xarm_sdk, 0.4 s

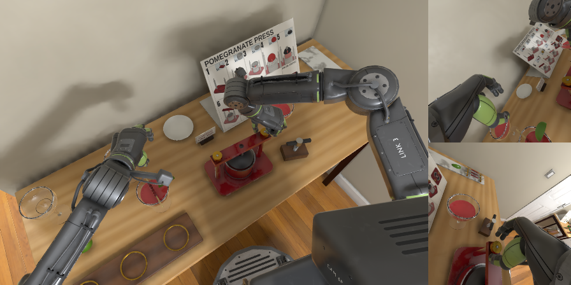R 482 -104 197, -1 1 -100, -29 -96 0, 42, tips 17 17 125, 24 74 126, 6 73 126, -10 41 64, -22 39 58. L 471 261 307, 30 -10 -95, -89 32 -31, 44, tips 15 -18 124, 24 -77 125, 7 -76 125, -10 -41 66, -21 -40 59. Base. Camera 96 190 915, 48 -15 -87, -33 -94 -2
right.set_servo_cartesian([481.6, -103.8, 196.5, -179.8, 0.7, -16.9])
right.set_gripper_position(372)
right.move_thumb(16.7, 16.9, 124.9)
right.move_index(23.8, 74.2, 125.8)
right.move_middle(6.4, 73.5, 125.7)
right.move_ring(-9.7, 40.7, 63.9)
right.move_little(-21.7, 39.4, 58.0)
left.set_servo_cartesian([471.0, 261.4, 306.8, -161.7, 0.1, -109.5])
left.set_gripper_position(388)
left.move_thumb(15.0, -17.7, 124.2)
left.move_index(24.1, -76.5, 125.1)
left.move_middle(6.7, -76.5, 124.9)
left.move_ring(-9.9, -40.5, 66.0)
left.move_little(-21.1, -39.5, 59.5)
base.move(0.0, 0.0, 0.0)

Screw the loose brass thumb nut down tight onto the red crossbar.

right.set_servo_cartesian([480.9, -103.0, 196.8, -179.8, 0.7, -16.9])
right.set_gripper_position(351)
right.move_thumb(14.9, 19.5, 124.7)
right.move_index(23.5, 73.6, 125.8)
right.move_middle(6.5, 73.5, 125.6)
right.move_ring(-9.7, 40.6, 65.9)
right.move_little(-21.5, 39.4, 59.6)
left.set_servo_cartesian([470.4, 261.9, 307.1, -161.7, 0.2, -109.5])
left.move_thumb(15.1, -17.7, 124.3)
left.move_index(24.1, -76.6, 125.1)
left.move_ring(-9.9, -40.4, 65.6)
left.move_little(-20.8, -39.6, 59.5)
